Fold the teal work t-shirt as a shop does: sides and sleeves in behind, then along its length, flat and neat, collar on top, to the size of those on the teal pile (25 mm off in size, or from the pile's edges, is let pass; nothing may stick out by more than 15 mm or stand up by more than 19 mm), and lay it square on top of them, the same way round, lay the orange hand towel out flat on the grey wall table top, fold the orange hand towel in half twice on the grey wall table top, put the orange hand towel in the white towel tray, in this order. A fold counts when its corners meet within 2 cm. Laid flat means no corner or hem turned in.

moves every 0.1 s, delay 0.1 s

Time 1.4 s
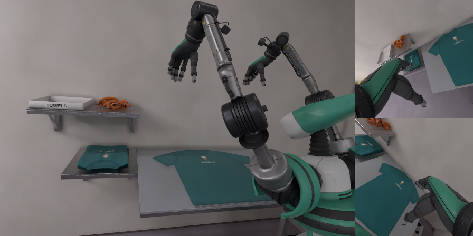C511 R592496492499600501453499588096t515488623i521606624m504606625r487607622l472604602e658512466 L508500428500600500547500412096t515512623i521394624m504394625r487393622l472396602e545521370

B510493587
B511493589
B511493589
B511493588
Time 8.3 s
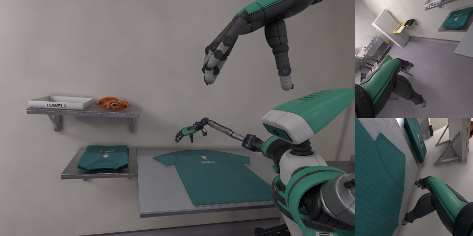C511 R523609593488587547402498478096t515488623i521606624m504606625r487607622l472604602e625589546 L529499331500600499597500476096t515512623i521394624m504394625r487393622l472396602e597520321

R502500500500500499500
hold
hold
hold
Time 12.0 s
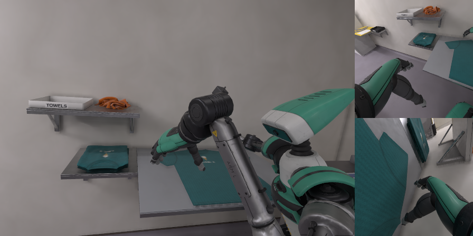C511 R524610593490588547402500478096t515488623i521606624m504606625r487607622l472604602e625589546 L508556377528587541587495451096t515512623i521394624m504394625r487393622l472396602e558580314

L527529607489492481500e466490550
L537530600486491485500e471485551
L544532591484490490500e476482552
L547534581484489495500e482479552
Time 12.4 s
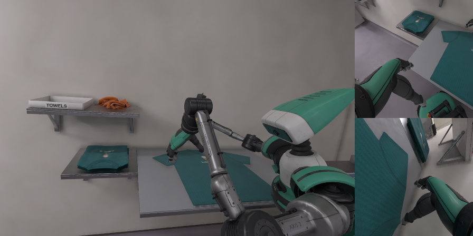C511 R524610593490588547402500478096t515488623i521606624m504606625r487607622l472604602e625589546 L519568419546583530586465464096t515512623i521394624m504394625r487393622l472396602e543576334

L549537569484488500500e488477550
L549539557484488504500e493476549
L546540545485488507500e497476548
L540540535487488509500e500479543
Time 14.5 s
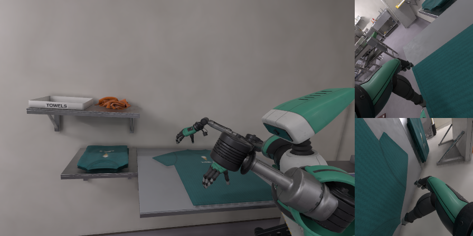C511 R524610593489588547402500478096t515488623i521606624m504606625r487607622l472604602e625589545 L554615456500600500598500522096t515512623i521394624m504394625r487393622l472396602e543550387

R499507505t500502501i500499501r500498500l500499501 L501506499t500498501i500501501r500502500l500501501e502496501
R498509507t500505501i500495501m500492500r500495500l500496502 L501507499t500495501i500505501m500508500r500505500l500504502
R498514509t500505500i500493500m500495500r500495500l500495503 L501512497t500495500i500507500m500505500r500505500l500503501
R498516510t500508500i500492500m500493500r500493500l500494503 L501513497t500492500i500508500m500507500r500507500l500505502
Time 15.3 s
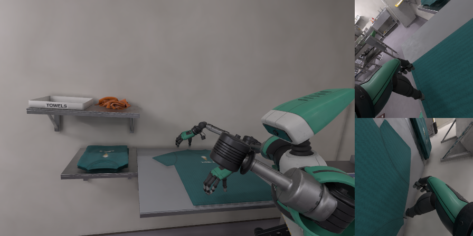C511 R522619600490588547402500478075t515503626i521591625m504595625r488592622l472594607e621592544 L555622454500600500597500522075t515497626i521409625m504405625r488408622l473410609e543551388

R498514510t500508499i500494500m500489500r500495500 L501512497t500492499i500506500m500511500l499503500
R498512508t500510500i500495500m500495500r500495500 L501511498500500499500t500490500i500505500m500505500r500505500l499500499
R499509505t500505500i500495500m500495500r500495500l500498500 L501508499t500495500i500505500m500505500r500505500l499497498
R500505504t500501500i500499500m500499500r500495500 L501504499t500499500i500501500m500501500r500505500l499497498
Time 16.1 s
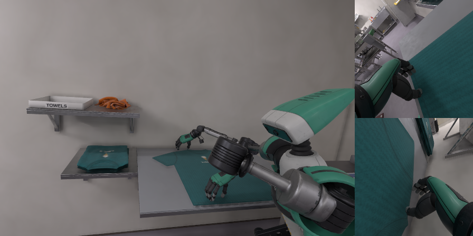C511 R521627605489588547402500478050t515515624i521580625m504580625r488580622l472582609e616594543 L555629453501600500597499522049t515485624i521420625m504420625r488419622l473417610e542554388

L500500500m499500500l500503500
R500500500 Lm500499500
R500501501m500501500 L500502500
R500502501 L500503500
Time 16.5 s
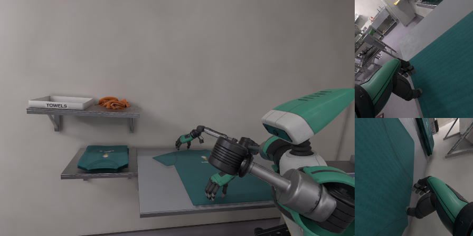C511 R521627605490588547402500478049t515515624i521579625m504579625r488580622l472582609e616594543 L555629453501600500597499522049t515485624i521421625m504421625r488420622l472418609e542554388

R500503501 L500503500
R500503502 L500502500
R500503502 L501503499
R500502502 L501503499
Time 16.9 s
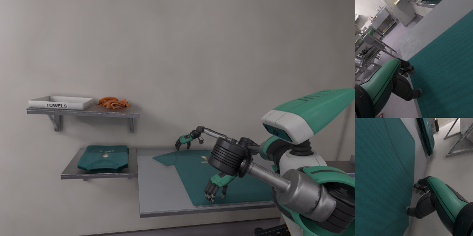C511 R521628606489588547402500478050t515515624i521579625m504580625r488580622l472582609e616594542 L555630453501600500597499522050t515485624i521421625m504420625r488420622l472418609e542555389

R500502501 L500503500
R500502501 L500502500
R500503501 L500502500
R500503501 L500503500
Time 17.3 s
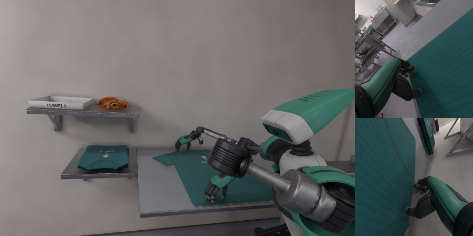C511 R521629606489588547402500478050t515515624i521579625m504580625r488580622l472582609e615595542 L555631453501600500597499522050t515485624i521421625m504420625r488420622l472418609e542556389

R500503501 L500503500
R499502502 L500503500
R500503502i500501500 Li500499500
L500502500
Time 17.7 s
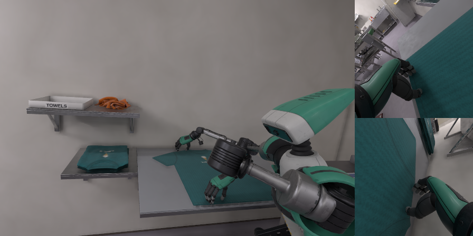C511 R520630607489588547402500478050t515515624i521579625m504580625r488580622l472582609e614595542 L555632453500600500597500522050t515485624i521421625m504420625r488420622l472418609e542556389

R500503501
Ri501501500
L500502500t499501500m500501500
hold
Ri501502501
R501503501499500502500 Li501499500
R501504502499500504500
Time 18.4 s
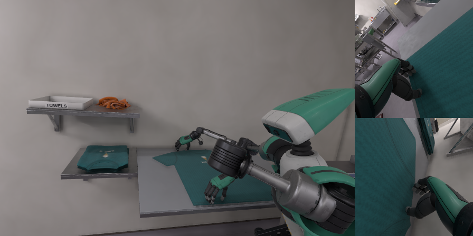C511 R520630607489588547403499478050t515515624i521578625m504580625r488580622l472582609e614595542 L555632453500600500597500522050t515486624i521421625m504421625r488420622l472418609e542556390

R501504502499500503500 L500503500m500500501
R500503501
L500502500
Rt500499500 Lm499500501
R500504501
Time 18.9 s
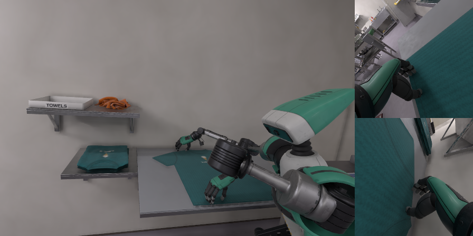C511 R521630607485588545403495478050t515515624i521579626m504580625r488580622l472582609e616596542 L555632453500600500597500522050t515486624i521421625m504421625r488420622l472418609e542556390

Rt500502500i500499500m500497500r500497500l500498500 L500503500t500498500i500502500m500503500r500503500l500502500
Rt500505500i500497500m500498500r500493500l500494500 Lt500494500i499503500m500502500r500506500l500506500
Rt501512499i500494499m500497499 Lt501487499i499506500m500503500r500506500
Rt501516498i500490499m500497499r500495500l500495500 Lt501483497i499509499m500504499r500505500l500505500
R500504501t502516497i500489498m500495499r500497500l500497500 L500502500t501483497i500510499m500506499r500504500l500504500
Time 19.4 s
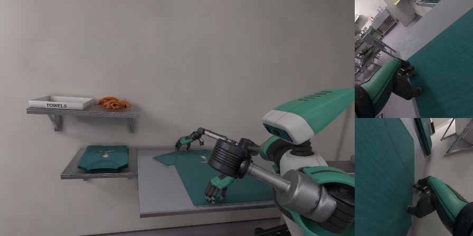C511 R520630607485588545403495478041t515521624i521577625m504577625r488574622l472576609e616596542 L555632453500600500597500522040t515479624i521424625m504423625r488426622l472424609e542556390

R500504501t501512498i500490499m500495500r500496500l500496500 Li500508499m500506500r500505500l500505500
Rm500495500r500495500l500495500 Lt500495499m500505500r500505500l500505500
R500504501t500502500m500496500r500495500l500495500 L501502500t500500501i500503500m500504500r500505500l500505500
Rt500498501m500497500r500495500l500495500 L501503500t499503501r500504500l500504500
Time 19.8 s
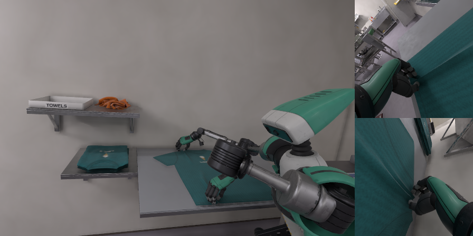C511 R520630607485588545403495478020t516534622i521568624m504571624r488569622l472571609e615596542 L555633453500600500597500522019t516465622i521433624m504430624r488431622l472429609e542556390

Rt500496501l500496500 Lt499504502i500501501m500501501r500504500l500504500
Rt500496501r500497500 Lt499504501i500500501m500501501
R501505502t500496501i500499501l500498500 Lt499504501r500502500l500502500
Rt500497501i500500501m500500501 Lr500502500l500502500
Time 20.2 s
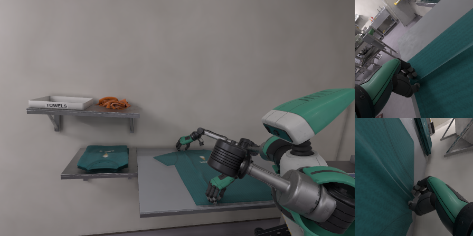C511 R520630607485588545403494478022t516531623i521567624m504569624r488565622l472567609e615596542 L555633453500600500597500522021t515469623i521434625m504432625r488436622l472434609e542556390

Rt500497501r500501500l500501500 Lt500503500i500499500r500499500l501500500
Rt500497501m500499501r500503500l501503500 L500502500t500503501r500496500l500496500
R501505502t500501500r500499500l501499500 Lt500499500i500501500r500501500l500501500
Rt500506499i501497500m500498499 L500503500t500493499i500504500m500501500
Rt501509498i500496499m500498499 Lt501491498i500505499m500502500l500503500
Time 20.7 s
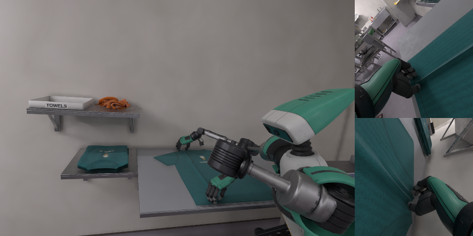C511 R520630607484588545403494477024t515528624i520567625m504568626r488566622l473568609e615596542 L555633453500600500597500522024t515472624i521433625m504433625r488434622l472432609e542556389

R501504501t501509498i500495499m500498499 Lt501490498i500505499
R501505501t501512496i500492498m500497499r500499500l500499500 Lt501487496i500507498m500504499r500501500l500501500
Rt501514495i500491498m500496499 Lt501486495i500508498m500504499r500501500
Rt502519492i500488496m500494498r500498500l500498500 Lt501483493i499511497m500506498r500502500l500502500
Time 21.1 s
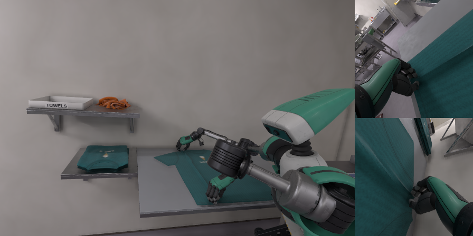C511 R520630607485588545403494478012t516538622i520563624m504566624r488563622l473565609e615596542 L555633453500600500597500522010t516461622i521438624m504435624r488438622l472435609e542556389

Rt502514494i500490497 Lt501489495m500505499r500502500l500502500
R500504501t502510496m500496499r500498500l500498500 Lt501492497i500507498r500502500l500502500
Rt501508497i500492498m500498500r500498500l500498500 L501503500t501494498m500503500r500502500l500502500
R500505501t501506498r500498500l500498500 Lt500496499i500506499m500502500r500502500l500502500
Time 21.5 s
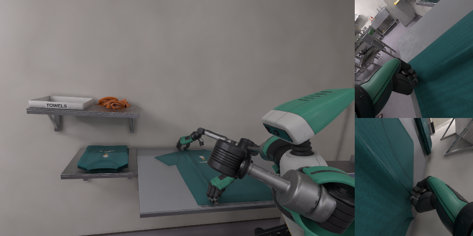C511 R520631607485588545403495478000t516546619i520560623m504560623r488561622l473563609e615596542 L555633453500600500597500522000t517455620i521441624m504439623r488440622l472438609e542556389

Rt501504499i500494499m500500501r500498500l500498500 Lt500498500i500504499r500502500l500502500
Rt500501500i500495499r500498500l500498500 L500503501t499501501i500503499m500501500r500502500l500502500
Rt500502500 Lt500499500i500504499
Rt501506499i500493499m500499500 Lt500496499i499505499m500502500
Rt501509496i500492497m500498499r500499500l500499500 Lt500492497i499507498m500503499
Rt503518491i500486495m500495498 Lt502482492i499512496m500506498r500501500l500501500
R501505501t503520490i500485494m500494498r500498500l500498500 Lt502480490i500513495m500506498
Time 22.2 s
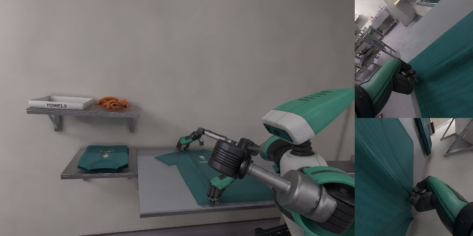C511 R520630607485588546403494478000t516545621i520559624m504559623r488558622l473559609e615596542 L555633453500600500597500522000t516457621i521442624m504440624r488443622l472441609e542556390

Rt503520490 Lt503479489i500514494m501507498
R500505501t503520489i500484494 L500503500t503478489i499515494r500501500l501501500
Rt503521489i499483494m500497499r500499500l500499500 Li499516494m501507498r500502500l501502500
Ri499482494r500499500 Lm500507497
R500506501m500497499l500499500 L500503500t502477488m500507497
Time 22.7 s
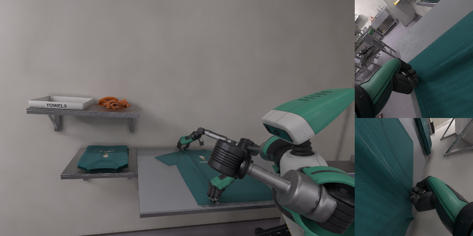C511 R520630607485588546403495478000t516546620i520560625m504554622r488556622l472557609e615596542 L555633453500600500597500522000t517456621i521442625m505442624r488445622l473443609e542556390

Rt503521489i500481493r500498500l500498500 Li498517493m500507497r500501500l500501500
Rt503522489
Rm500497499 Lm500507497
Rt503522488
Rt503522488r500499500l500499500 Lr500501500
Ri499480493 Li499518493
Rm501498500
R500505501t503523488i499480492 L499501500t502476488l500501500
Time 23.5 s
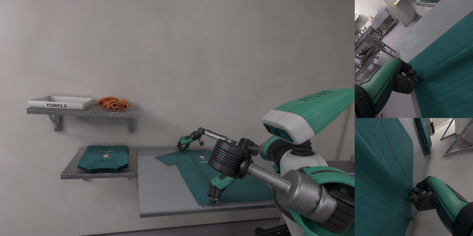C511 R520630607484588546403494478000t516547621i520559626m504552622r488553622l472555609e615596542 L555633453500600500597500522000t517456621i522442625m504443624r488447622l473444609e542556390

R499502501r500499500l500499500 L499498500m500507497
R498495501t504524487i500480492m500497499 L498492500
R497485500t504524487i500479492r500499500 L497483499t502476487m501508497
R497476499t503521489i500481492m500498499r500499500l500499500 L497475498i497519492r500501500
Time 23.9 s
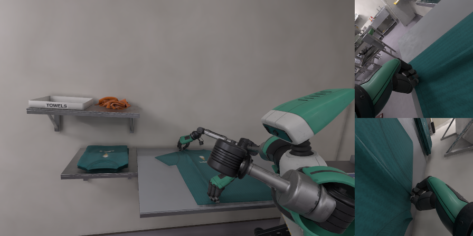C511 R520629607485588545403495478000t516547621i521559626m505551622r488552622l472554609e615595542 L555631453501600500597499522000t517456622i522441625m503443624r488447622l473445609e542556389

R496471498t502512495i498485495m500500501 L497471497l500501500
R496470497t501504499i499489496m500501501 L496470497t502475487
R495470497r500499500 L496471497t503476487e503484489
R495472498t501505498i499488496l500499500 L496472498e505481490
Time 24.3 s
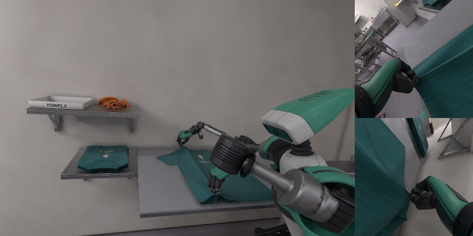C511 R518618606485588545403495478000t515549621i521559626m504552624r488551622l472553609e613592542 L553619452501600500598499522000t516455621i518441625m505445624r488448622l473446609e542551385

R496473499 L497473498e509476492
R497478499 L497478498499500500500e509479494
R498484499 L498484499
R499493499 L499492499
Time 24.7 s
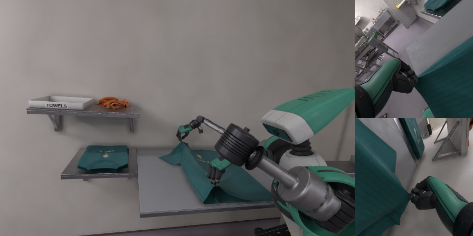C511 R517608606485588545403495478000t515549621i522558626m504552624r488550622l472552609e610588542 L552609451501600500597500522000t516455621i518441625m505445624r488448622l473446609e545543381

hold
hold
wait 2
R500499500
hold
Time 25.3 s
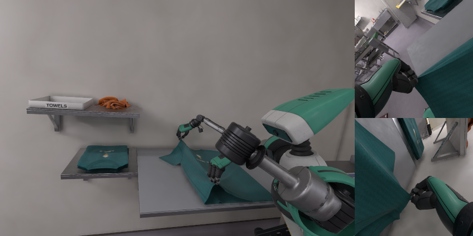C511 R517607606485588545403495478000t515549621i522558626m504552624r488550622l472552609e609587542 L552608451501600499598499522000t516455621i518441625m505445624r488448622l473446609e546542381

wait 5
L501500497
L501500494
L502499491
L502499490
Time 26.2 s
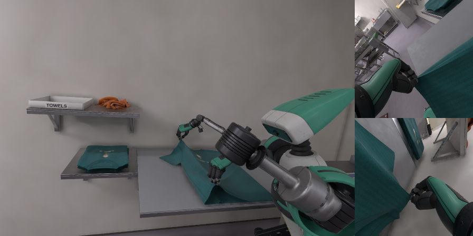C511 R517607606485588545403495478000t515549621i522558626m504552624r488550622l472552609e609587542 L552608450501600499598499522000t516455621i518441625m505445624r488448622l473446609e545542380

L502499490
L502500492
hold
hold
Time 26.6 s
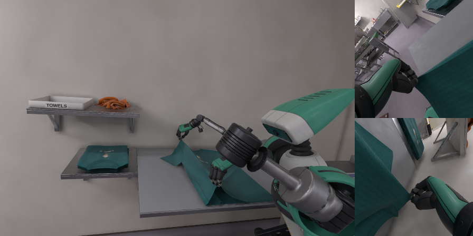C511 R517607606485588545403495478000t515549621i522558626m504552624r488550622l472552609e609587542 L553608447501600500598499522000t516455621i518441625m505445624r488448622l473446609e545542377

hold
hold
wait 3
L503501501
L506504503
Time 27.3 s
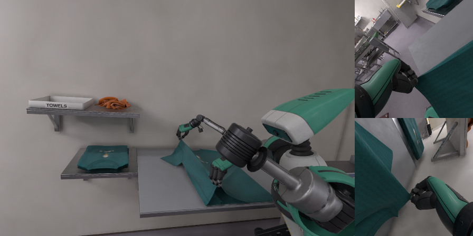C511 R517607606485588545403495478000t515549621i522558626m504552624r488550622l472552609e609587542 L553608447501600500598499522000t516455621i518441625m505445624r488448622l473446609e545542377

L512509506
L517514508
L519518509
L519521509
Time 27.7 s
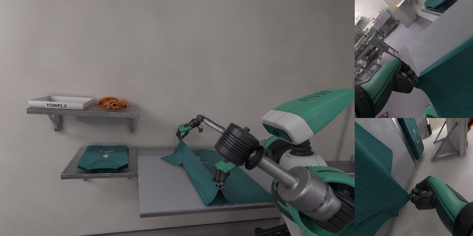C511 R517607606485588545403495478000t515549621i522557626m504552624r488550622l472552609e609587542 L558612449500600499597500522000t516455621i518441625m505445624r488448622l473446609e545543382

L518524509
L516525508
L513525507e501516520
L510524505e496522515
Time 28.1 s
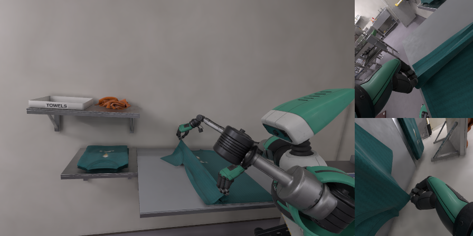C511 R517607606485588545403495478000t515549621i522557626m504552624r488550622l472552609e609587542 L565622453500600499598500522000t516455621i518441625m505445624r488448622l473446609e546547391

L507519503e495524510
R500500499 L504513501e496519506
Lt502486493i502514495m500502499r499496500l499496500e498509502
Lt500504500i503502498m499494500r499490500l500493500
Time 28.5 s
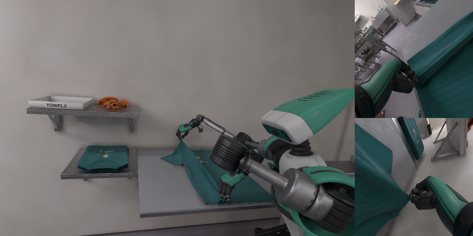C511 R517607606485588545403495478000t515549621i521557626m504552624r488550622l472552609e609587542 L567629454500600499598500522000t516455621i518441625m505445624r488448622l473446609e545555396

L501500500t499517503i503493500m499491501r500491500l499487500
Lt498519503i502491500m500489501r500489500l500489500
Lt498517502
Lt499507501r500495500l501496500
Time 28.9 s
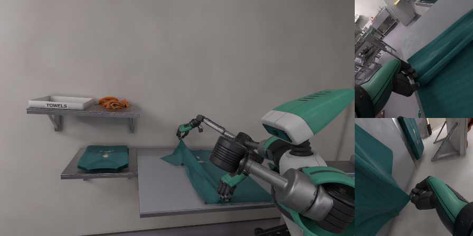C511 R517607606485588545403495478000t515549621i521557626m504552624r488550622l472552609e609587542 L567629454500600499598500522020t515470624i521435625m504435625r487436622l472433609e545556396

Lt500501500i500499500m500499500
hold
hold
hold
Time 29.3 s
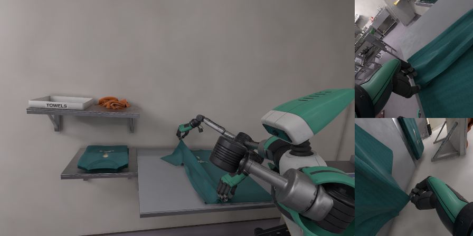C511 R517607606485588545403495478000t515549621i521557626m504552624r488550622l472552609e609587542 L567629454500600499598500522026t515474624i521433625m504433625r487433622l473431609e545556396

L500499500r500499500l500499500
L500498500501501500500
L499496500501502500500t500502500i500498500m500498500r500497500l500497500e497504496
L498492499500505500500e496503493
L497489499500507500500t500503500i500497500m500497500r500497500l500497500
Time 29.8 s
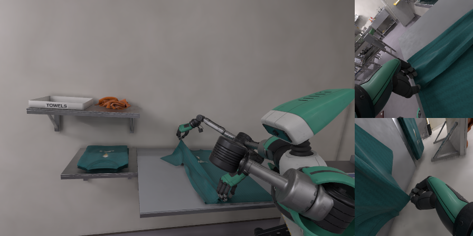C511 R517607606485588545403495478000t515549621i521557626m504552624r488550622l472552609e609587542 L567628454500600500598500521026t515474624i521432625m504432625r487432622l473430609e544556395

L496485499500510500500t500504500i500496500m500496500r500497500l500497500
L495482500500512500500i500497500m500497500
L493482500500514501500t500505500i500495500m500495500r500495500l500496500
L493485500500514501500t500503500i500498500m500498500r500497500
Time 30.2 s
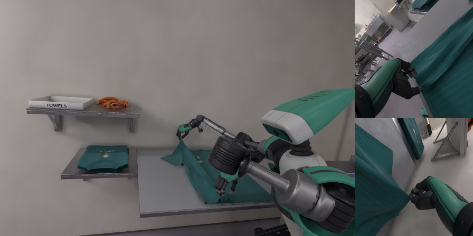C511 R517607606485588545403495478000t515549621i521557626m504552624r488550622l472552609e609587542 L565623454501600500600499508034t515478624i521428625m504428625r487428622l473426609e543554390

L493489500500515500500t500505500i500496500m500496500r500495500l500495500
L493492500500515500500t500503500m500498500r500498500l500498500
L492496500500516500500t500504500i500496500m500496500r500496500l500496500
L492498500500516500500r500498500l500498500
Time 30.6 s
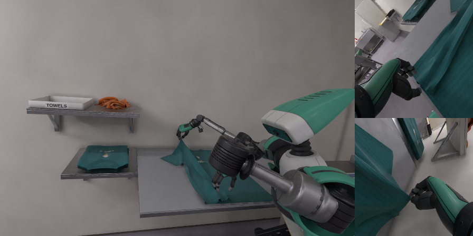C511 R517607606485588545403495478000t515549621i521557626m504552624r488550622l472552609e609587542 L563618454500600499599500487043t515482624i521424625m504424625r487423622l473421610e541552383

L492500500500517500500t500503500i500497500m500497500r500497500l500497500
L492500501500517500500m500498500e497499479
L492500501501517500500t501503500i500497500m500497500r500497500l500497500
L491499501501517500500
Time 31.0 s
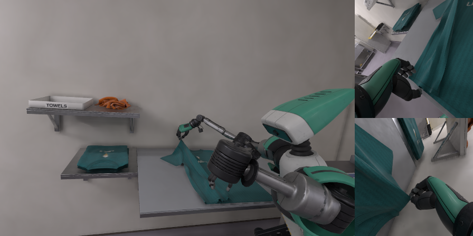C511 R517607606485588545403495478000t515549621i521557626m504552624r488550622l472552609e609587542 L559618454500600499593499464050t514485624i521421625m504421625r487420622l473418610e540553374

L491500500500518500500t500503500i500497500m500497500r500497500l500497500
L490500500500519500500
L490500501500519500500t500502500i500498500m500498500r500498500l500498500
L490500501501519500500t500502500i500498500m500498500r500498500
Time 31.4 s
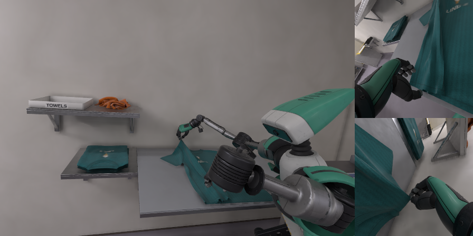C511 R517607606485588545403495478000t515549621i521557626m504552624r488550622l472552609e609587542 L556618455500600499581499442056t515488624i521418625m504418625r487417622l472415610e539555365

L490500501501519500500t500502500l500499500
L490500501500519500500t500502500i500498500m500498500r500498500l500499500
L489501501500520500500e501506482
L489501502500521500500t500501500l500499500e501505483
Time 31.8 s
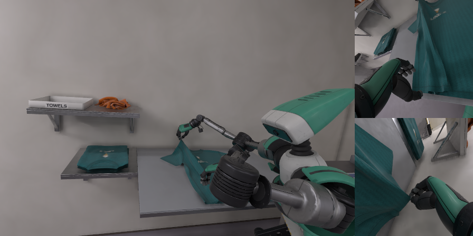C511 R517607606485588545403495478000t515549621i521557626m504552624r488550622l472552609e609587542 L551618455500600499563499422059t515490624i521416625m504416625r487415622l472413610e539558356

L488501501501521500500t500501500e502505485
L489501501501520500500e501507488
L490501501500517500500e500507493
L492501501500514500500
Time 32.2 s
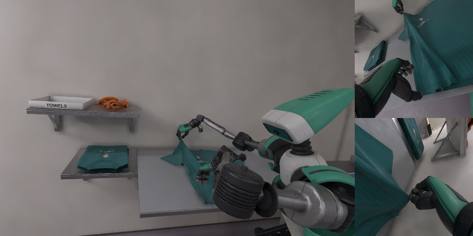C511 R517607606485588545403495478000t515549621i521557626m504552624r488550622l472552609e609586542 L547619456500600500538500407061t515491624i521415625m504415625r487415622l472412609e539560350

L495500501500510500500
L497499501501507500500
hold
L500500500500501500500
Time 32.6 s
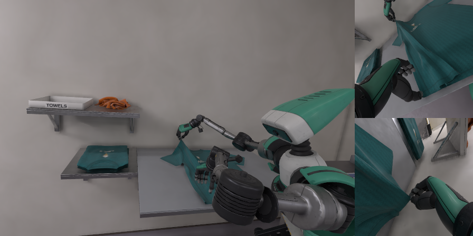C511 R517607606485588545403495478000t515549621i521557626m504552624r488550622l472552609e609587542 L545619456500600500523500403061t515491624i521415625m504415625r487415622l472412610e539563349

hold
L500500500
hold
hold
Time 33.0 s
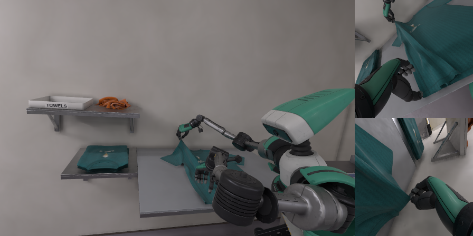C511 R517607606485588545403495478000t515549621i521557626m504552624r488550622l472552609e609587542 L544619456501600500522500402061t515491624i521415625m504415625r487415622l472412610e539563349

L501501500
L501504500500499500500
L501509500
L501514501500498501500t500499500i500501500m500501500
L502517502500498501500
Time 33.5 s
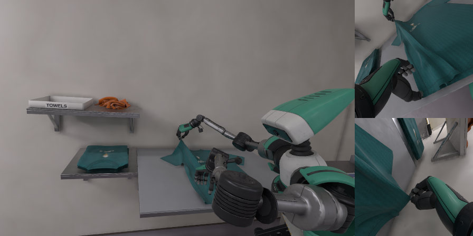C511 R517607606485588545403495478000t515549621i521557626m504552624r488550622l472552609e609587542 L544622456501600500523500403061t515491624i521415625m504415625r487415622l472412610e539564349

L502517502500498500500
L502515501500498500500
L501511501
L501506500
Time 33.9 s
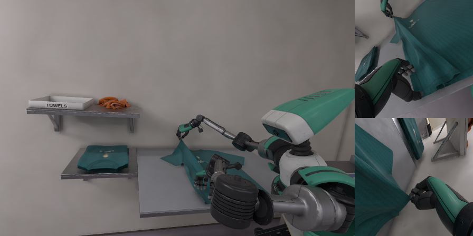C511 R517607606485588545403495478000t515549621i521557626m504552624r488550622l472552609e609587542 L545628457500600499526500403060t515491624i521416625m504416625r487415622l472412610e538566351

L500502500
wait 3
L500501500
L500502500
L500503500
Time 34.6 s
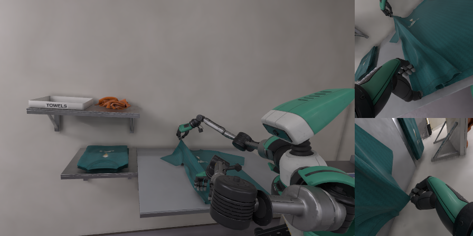C511 R517607606485588545403495478000t515549621i521557626m504552624r488550622l472552609e609587542 L545629457500600500526500403060t515491624i521416625m504416625r487415622l472412610e538567351

L500503500
L501503500
L501503500
L501503500
